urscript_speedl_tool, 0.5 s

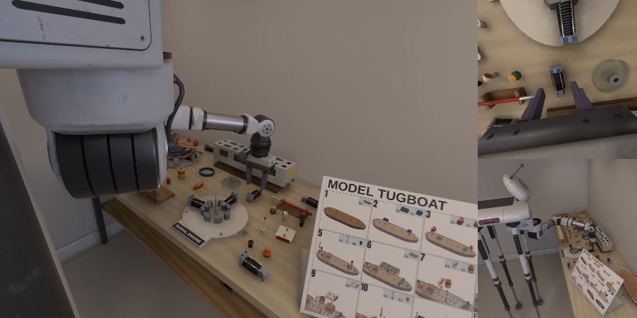R 99 435 744, 1 100 -1, -83 1 56, 50. Base. Camera 501, 3 41 91, 100 -8 0

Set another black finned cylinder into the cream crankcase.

speedl(in_tool([0.000, 0.003, 0.040, -0.01, -0.01, 0.03]), a=5)
rq_move(140)
set_base([0.000, 0.000, 0.000])
